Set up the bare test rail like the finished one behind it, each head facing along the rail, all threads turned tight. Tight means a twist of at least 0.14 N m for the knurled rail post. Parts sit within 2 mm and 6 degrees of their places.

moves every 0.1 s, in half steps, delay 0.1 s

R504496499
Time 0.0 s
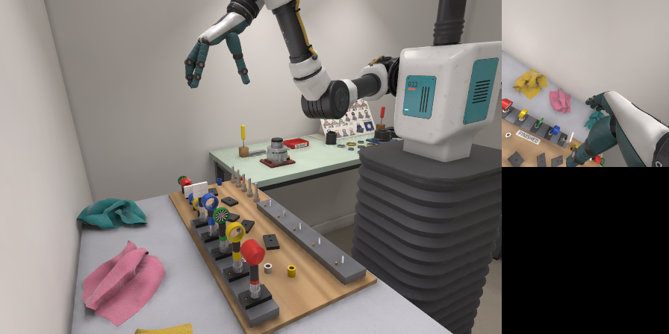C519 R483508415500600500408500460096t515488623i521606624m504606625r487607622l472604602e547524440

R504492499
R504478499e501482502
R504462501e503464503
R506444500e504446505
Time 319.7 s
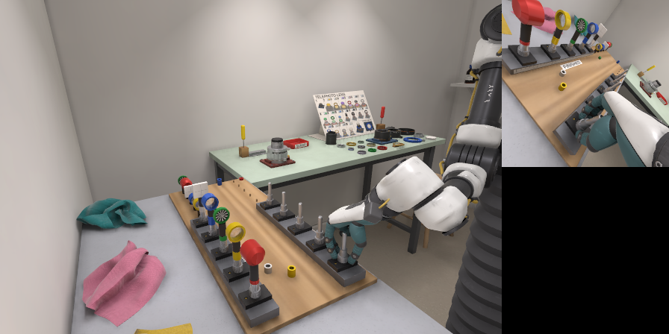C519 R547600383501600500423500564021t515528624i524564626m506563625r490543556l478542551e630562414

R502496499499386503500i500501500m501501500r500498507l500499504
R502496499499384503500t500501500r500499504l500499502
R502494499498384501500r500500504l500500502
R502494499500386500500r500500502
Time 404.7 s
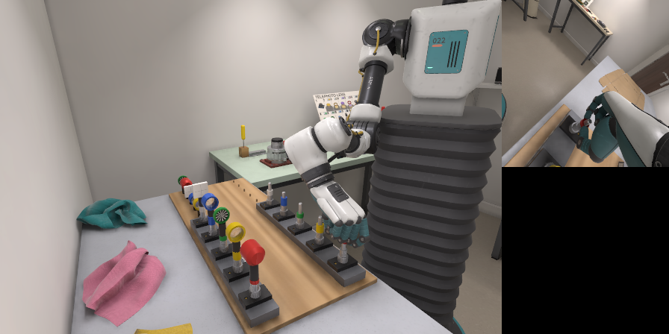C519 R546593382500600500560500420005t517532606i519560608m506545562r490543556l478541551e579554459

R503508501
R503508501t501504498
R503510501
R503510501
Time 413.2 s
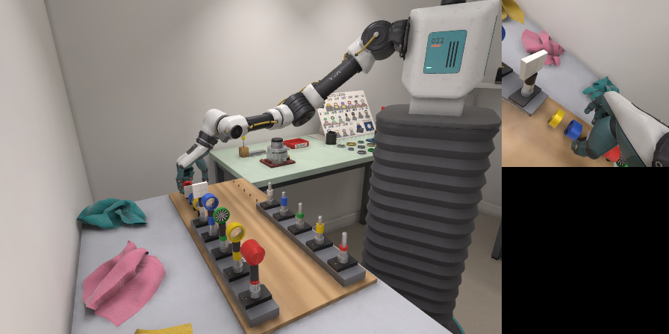C519 R450592464500600500411500455037t516511624i515583626m506543574r490540566l478539560e542540514

R504538499t500504500i500495500
R504536499t500504500i500495500
R502524499500502500500i500494500
R504510501t500504500i500494500
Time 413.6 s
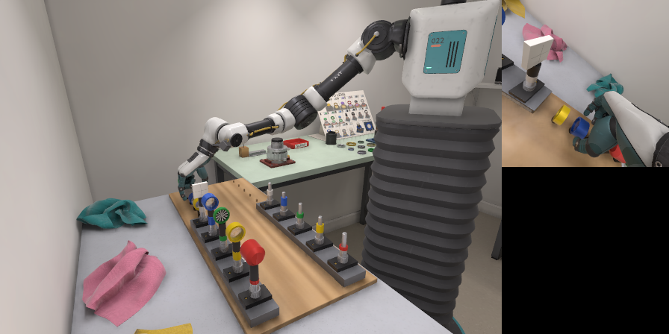C519 R450599463500600500411500455028t516517624i515576626m506543574r490540566l478539560e544543511

Rt500504500i500494500
Rt500504500i500494500
R503496501t500504500
Rt500505499i501494498r500500499l500500499
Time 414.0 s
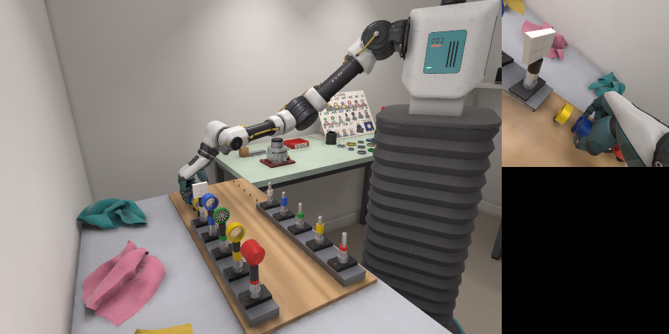C519 R450601463500600500410500456022t516520625i515571626m506543574r490540566l478539560e544543510

Rt500510498i501489497m500500497r500500497l500500497
Rt501515497i502485496l501500497
Rm500500497r500500497
Rt501516497m500500497r500500497l501501498
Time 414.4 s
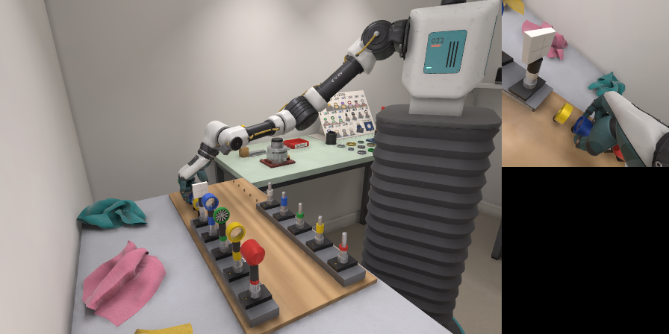C519 R450601464500600500410500456020t515521624i515569625m506543572r490540564l478539557e544543510

Rm500500497r500500497l501501498
Rm500500497r500500497l500500498
R502490499m500500497r500500497l500500498
R502480499
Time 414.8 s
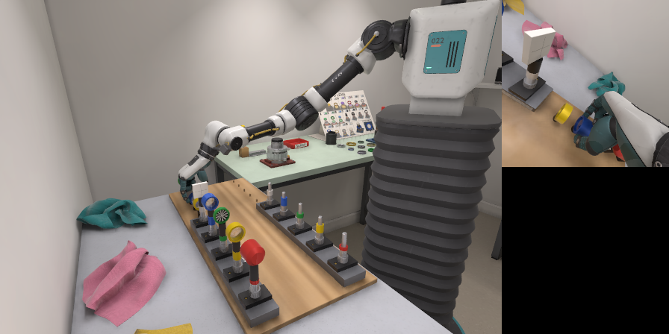C519 R450601464500600500410500456020t515521625i516569625m506543569r490540561l479540555e544543510

R504460499m500500497r500501497l500501498
R506436498
R515414495t501515497m500500497l500501498
R532400489
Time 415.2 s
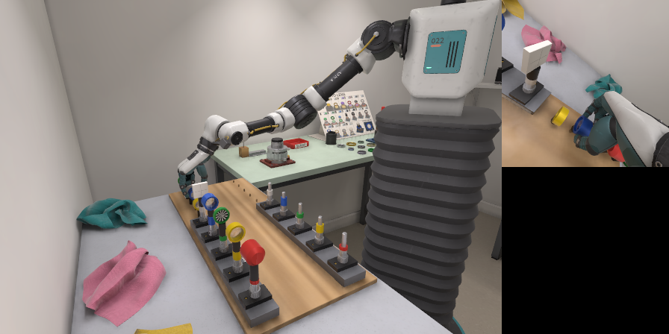C519 R450595463500600500410500456020t515521625i516569625m506543565r490541558l479541553e543542513

R558404479m500501498r499501499
R585418470
R607438460
R621460453m500501500r500502499l500501499
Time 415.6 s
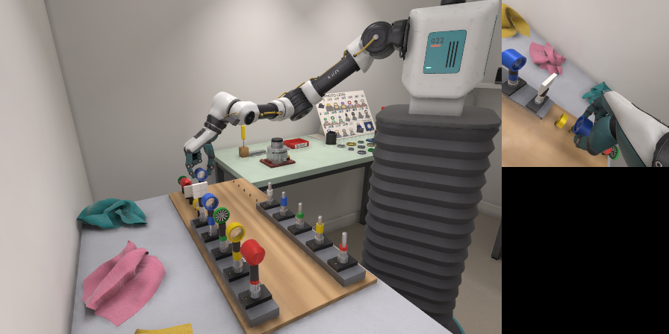C519 R460577460500600500410500456020t515521625i516569625m506544563r490541557l478541552e542536525

R628480448
R634490446
R636496446
R636498446
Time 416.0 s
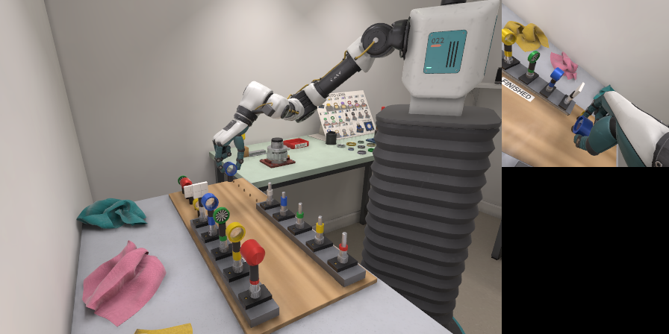C519 R485571450499600500410499456021t515521625i516569625m506545563r490543556l478542551e548542528

R626498447
R614498451t502515497
R592502461
R568506472
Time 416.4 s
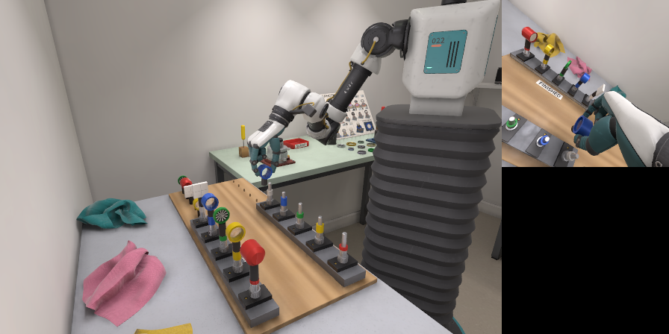C519 R507571442500600500410499456021t515521625i516569625m506545563r490543556l478542551e568561512

R543506483
R524504489
R511502496
hold
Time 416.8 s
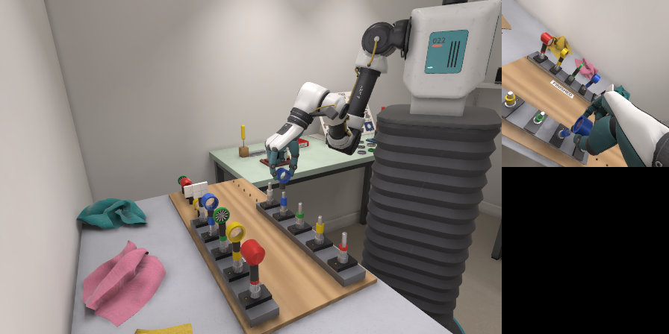C519 R519573436500600500410500456021t516521625i516569625m506545563r490543556l478542551e582567502

R504498499
hold
hold
hold
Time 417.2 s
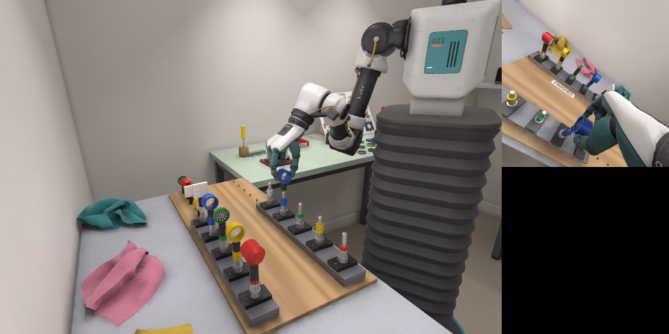C519 R520573436500600500410500456021t516521625i516569625m506545563r490543556l478542551e583567501

hold
hold
hold
R501498497
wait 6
R502500499
R503504501
R503508501
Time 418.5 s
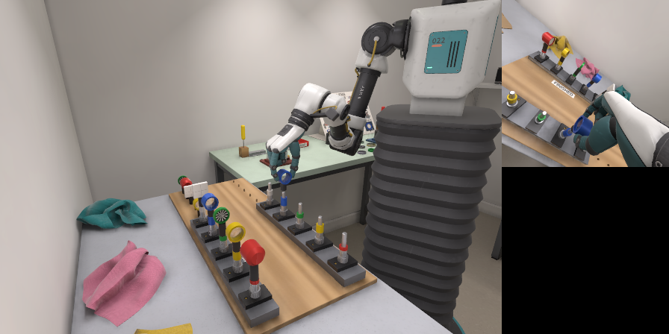C519 R520573436500600500410500456021t516521625i516569625m506545563r490543556l478542551e583567501

R503506501500498500500
R502504499
R502504499
R502508499
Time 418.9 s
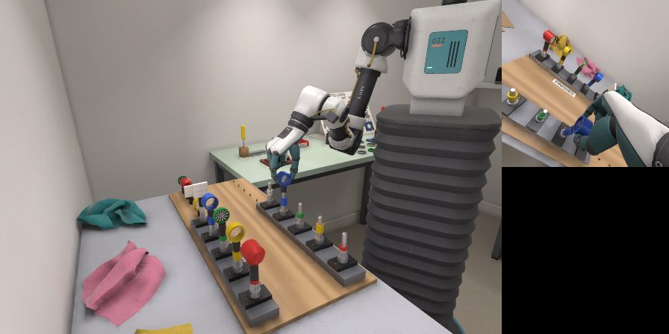C519 R520575437500600500411500455021t516521625i516569625m506545563r490543556l478542551e583567502

R504510499
R502510499
R502510499
R502510499
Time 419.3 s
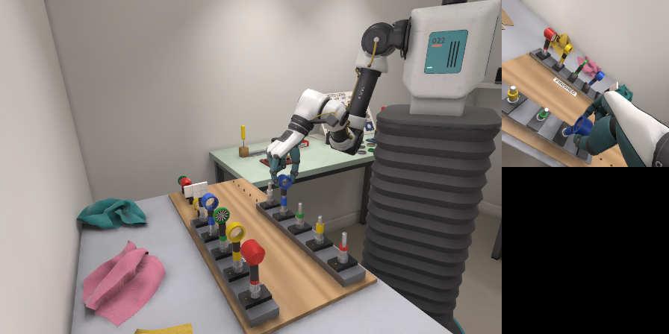C519 R520578437500600500411500455021t516521625i516569625m506545563r490543556l478542551e584567503

R501508497
R501504497
hold
R502500499
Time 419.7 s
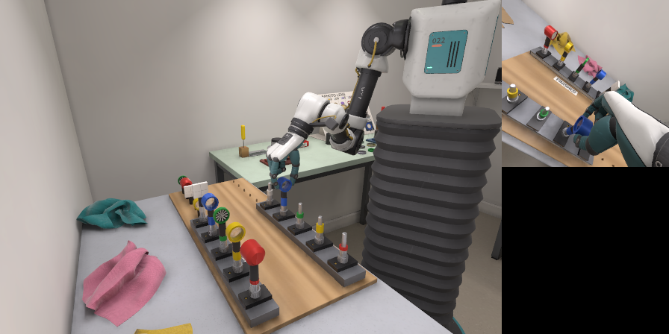C519 R520579437500600500411500455021t516521625i516569625m506545563r490543556l478542551e585567504

hold
hold
Rt501512498i500490498
Rt500504499i500497499
Rt500499500i500501500
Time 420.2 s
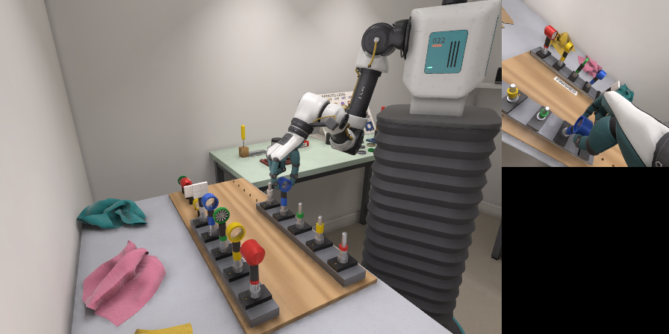C519 R520579437500600500411500455021t516521625i516569625m506545563r490543556l478542551e585567504

Rt500497500i501503500
Rt500495500i501505500
Rt499486500i500516500m500499505r500498504l500498503
Rt499489500i499514500m500500506l501497505
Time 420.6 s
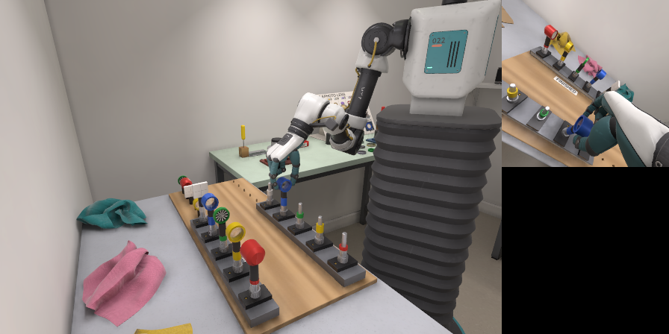C519 R520580437500600500411500455025t516518625i516572625m506545563r490543556l478542551e585567504

Rt499493500i499509500m500500506r500498507l500499503
Rm500500506r500500504l501499505
Rm500499505r500500504
Rm500499504r500500502l501499504
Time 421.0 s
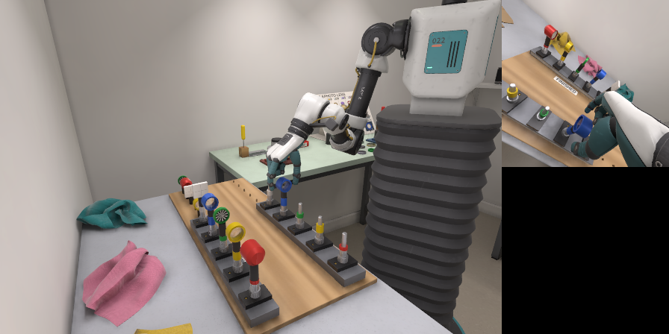C519 R520580437500600500411500455042t515508625i515585625m506545570r490541562l478540555e585567504

Rr500500502l500500502
R502496499r500500502
R502492499l500500501
R502488499r500499501
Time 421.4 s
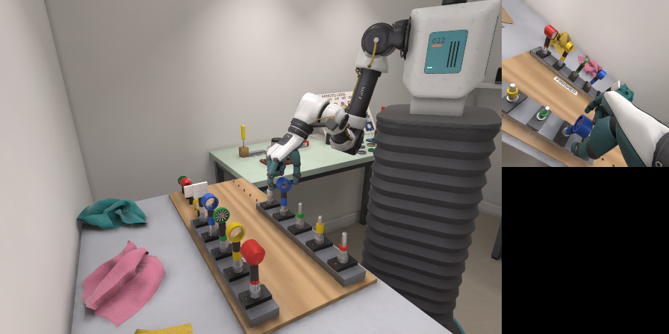C519 R520580437500600500411500455041t515508625i515585625m506544574r490541565l478539559e585567504

R501472497
R499456498
R491452503
R479460512
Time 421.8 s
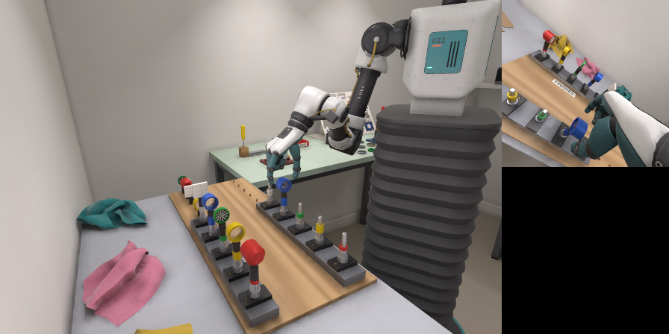C519 R519574437500600500411500455041t515508625i515585625m506544574r490540566l479539560e583567503

R454476525500502500500
R432486535
R410494545500502500500
R399494550500502500500
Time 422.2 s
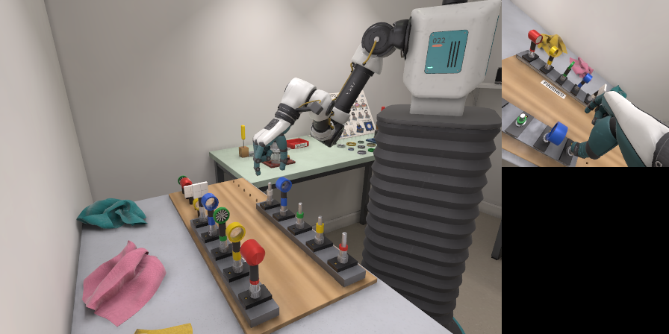C519 R509570442500600500410500456041t515508625i515585625m506544574r490540566l479539560e568561512

R390494554
R380496557500502500500
R375500559501504502500
R371506560
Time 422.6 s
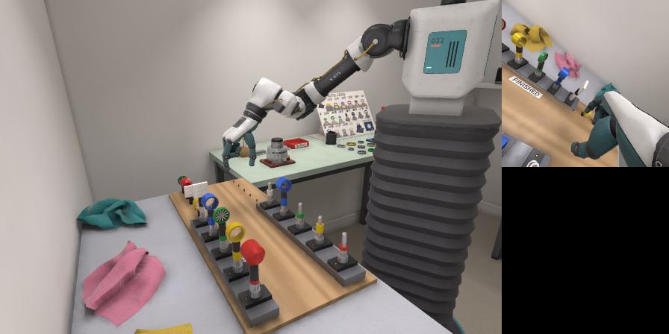C519 R486570453501600500410501457041t515508625i515585625m506544574r490540566l479539560e547538533

R371524560
R371542560
R384562556
R402570552501498502500
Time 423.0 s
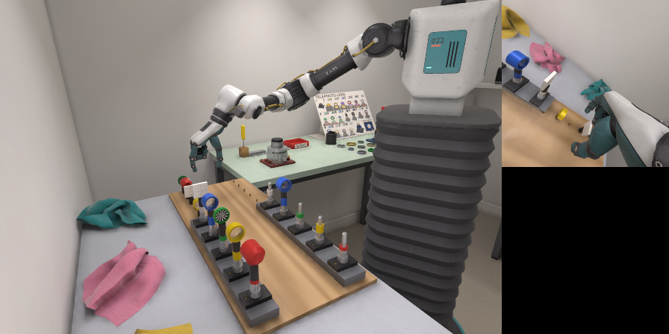C519 R462574464501600500409501458041t515508625i515585625m506544574r490540566l479539560e541530533

R430566542501496502500
R454548531501496502500
R477530519501496502500
R491514510
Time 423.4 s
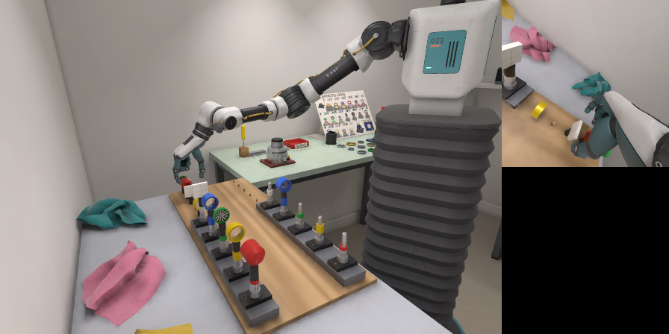C519 R445588474501600500410501456041t515508625i515585625m506544574r490540566l479539560e539534522

R499504504
R501500502
hold
hold
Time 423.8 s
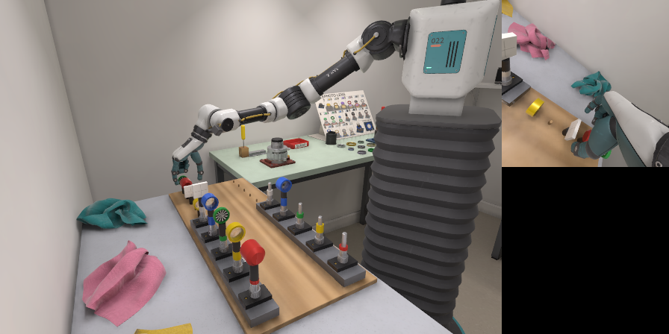C519 R444589475500600500410500456041t515508625i515585625m506544574r490540566l479539560e539535519

hold
hold
hold
R506494500
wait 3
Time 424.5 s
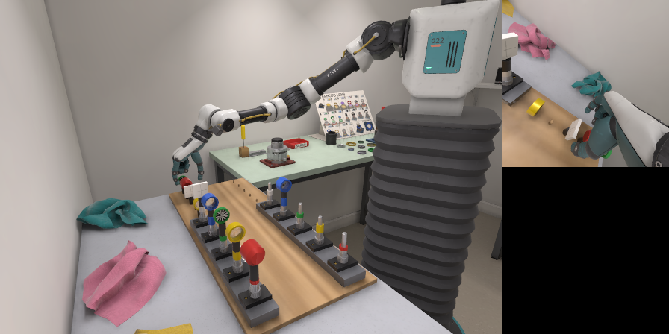C519 R444589475500600500410500455041t515508625i515585625m506544574r490540566l479539560e539535520

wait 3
R504504499t500503500i500495500
R504514499
R504528499t500503500i500495500
R504536499t500503500i500495500
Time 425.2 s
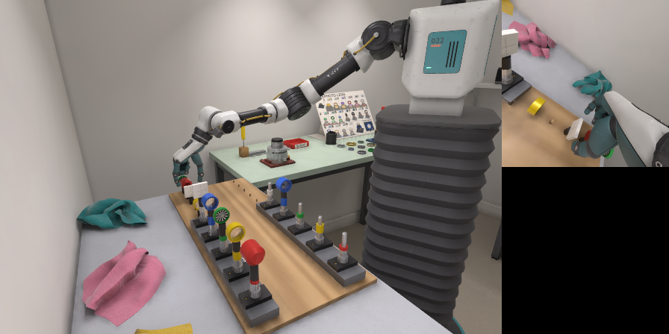C519 R444591475500600500410500456037t515510625i515581625m506544574r490540566l479539560e539535519

R504534499t500503500i500495500
R504522499t500503500i500495500
Rt500504500i500495500
R504500501t500504500i500495500
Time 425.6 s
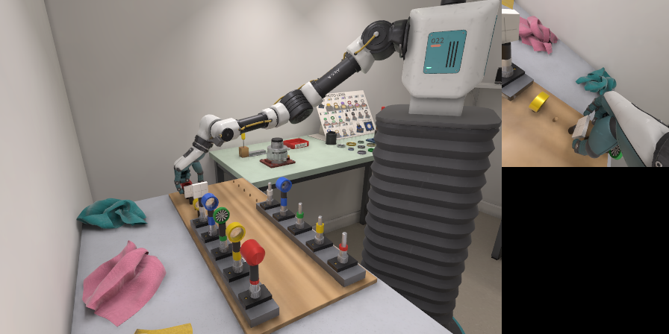C519 R444598475500600500410500456032t515513625i515576625m506544574r490540566l479539560e540538515

Rt500504500i500495500
Rt500505500i500495500
Rt500505500i500499500
Rt500504499i500496499
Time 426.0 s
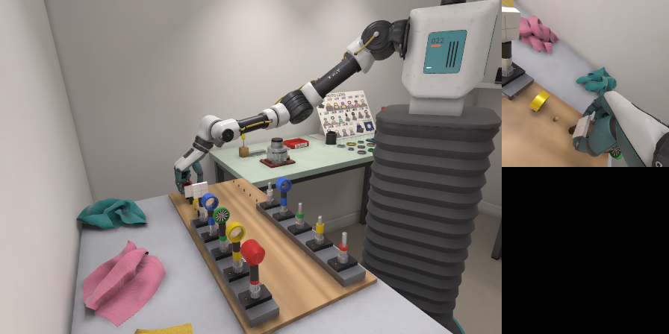C519 R445598475500600500410500456025t515517625i515571626m506544574r490540566l479539560e541538515

Rt501509499i501490498m500500498r500501498l500500498
Rt501513497i502484496m500500497r500500497l501500497
Rt501514497m500500497
Rt501516497i502484496m500500497r500500497l501501497
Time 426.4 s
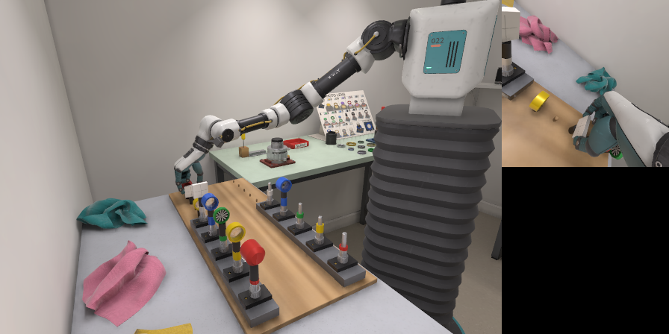C519 R445598475500600500410500456024t515518624i515570625m507544572r490540564l479539557e541538515

Rm500500497r500500497
Rm500500497l500500498
Rm500500497r500500497l500500498
R504490501
R504482501m500500497r500501497l500501498
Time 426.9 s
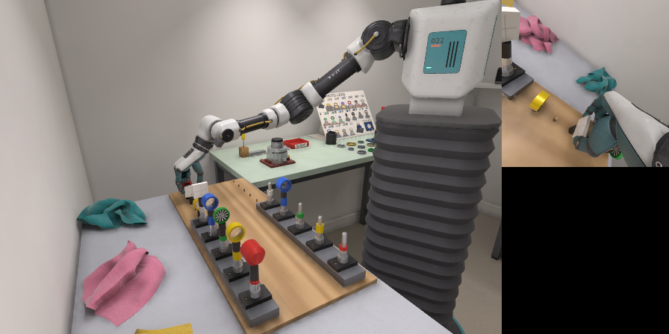C519 R445598475500600500410500456023t515518624i515570625m507544568r490540561l479540555e541538515

R504464499
R508444497500502500500m500500497r500501498l500501498
R518422491500508500500
R532406482500516500500
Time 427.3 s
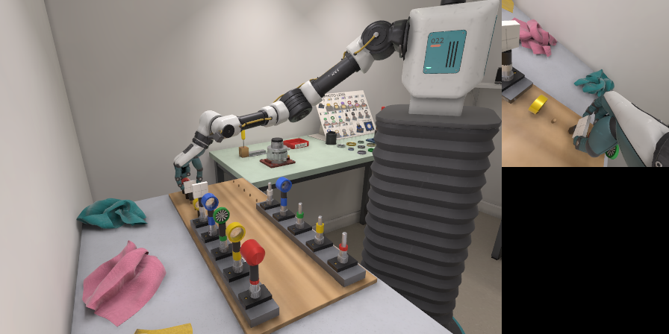C519 R445593474500600500410500456023t515518624i515570625m507544565r490541558l479541552e540536518

R553404471500526500500m500501499r499501499l500501499
R577412460500534500500
R599432457500536500500
R614452456499532498500
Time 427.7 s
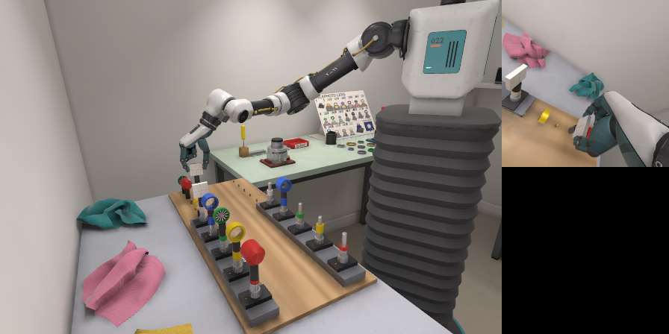C519 R454575469500600500404500471024t515518624i515570625m507545563r490542556l478542551e540532529

R622472461499522498500
R628486466499508498500
R630494471501492497500
R630498473501478497500
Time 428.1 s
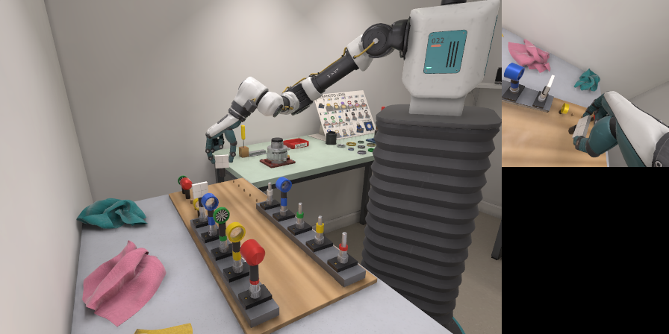C519 R474569462499600500401499486024t515518624i515570625m507545563r490542556l478542551e544534534

R622498474501468497500
R610500474499464498500
R585502476499468498500
R561508481501474497500
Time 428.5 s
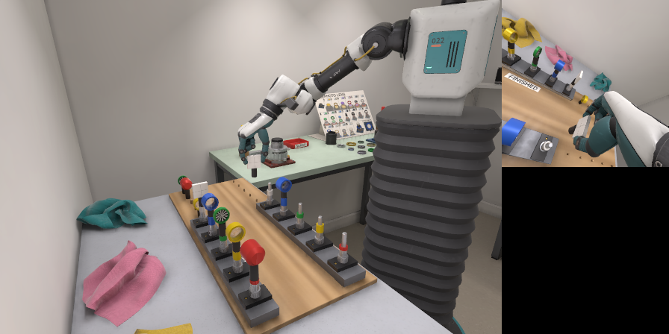C519 R501568457499600500405499468024t515518624i515570625m507545563r490542556l478542551e549534542

R537508485502482499500
R522506490500490500500
R511502494500496500500
hold
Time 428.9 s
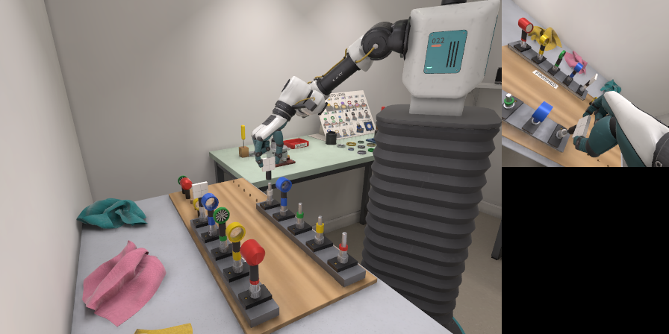C519 R510570455500600500410500456024t515518624i515570625m507545563r490542556l478542551e553538542

R502498495
hold
hold
hold
